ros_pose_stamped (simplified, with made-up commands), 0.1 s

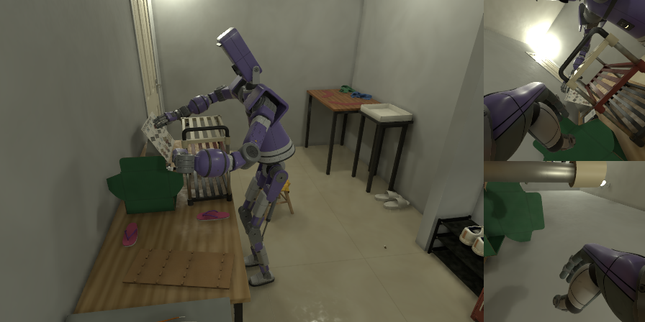R 564 -312 325, 88 12 -45, 16 83 53, 31, tips 15 24 124, 21 69 125, 4 70 125, -12 71 122. L 466 341 348, 23 -55 -80, 10 83 -54, 33, tips 15 -23 124, 21 -71 126, 4 -71 126, -12 -72 122. Base. Camera 481 1589 955, -21 -88 -43, -97 24 -1
right_pose: {position: {x: 0.5645, y: -0.3121, z: 0.3251}, orientation: {x: 0.213, y: 0.825, z: 0.198, w: 0.485}}
right_gripper: {position: 0.0312}
right_thumb: {thumb_x: 0.0154, thumb_y: 0.0236, thumb_z: 0.1240}
right_index: {index_x: 0.0212, index_y: 0.0694, index_z: 0.1249}
right_middle: {middle_x: 0.0042, middle_y: 0.0702, middle_z: 0.1251}
right_ring: {ring_x: -0.0121, ring_y: 0.0707, ring_z: 0.1220}
left_pose: {position: {x: 0.4658, y: 0.3408, z: 0.3477}, orientation: {x: 0.013, y: 0.949, z: -0.288, w: 0.123}}
left_gripper: {position: 0.0331}
left_thumb: {thumb_x: 0.0148, thumb_y: -0.0229, thumb_z: 0.1244}
left_index: {index_x: 0.0208, index_y: -0.0708, index_z: 0.1258}
left_middle: {middle_x: 0.0041, middle_y: -0.0713, middle_z: 0.1257}
left_ring: {ring_x: -0.0123, ring_y: -0.0716, ring_z: 0.1217}
base: {forward: 0.0000, left: 0.0000, turn_left: 0.000}

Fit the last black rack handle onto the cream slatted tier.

right_pose: {position: {x: 0.5521, y: -0.3002, z: 0.2722}, orientation: {x: 0.197, y: 0.864, z: 0.176, w: 0.429}}
right_gripper: {position: 0.0314}
right_thumb: {thumb_x: 0.0152, thumb_y: 0.0233, thumb_z: 0.1236}
left_pose: {position: {x: 0.4801, y: 0.3627, z: 0.3355}, orientation: {x: 0.010, y: 0.968, z: -0.210, w: 0.137}}
left_gripper: {position: 0.0334}
left_thumb: {thumb_x: 0.0147, thumb_y: -0.0231, thumb_z: 0.1244}
base: {forward: -0.0003, left: -0.0001, turn_left: 0.000}
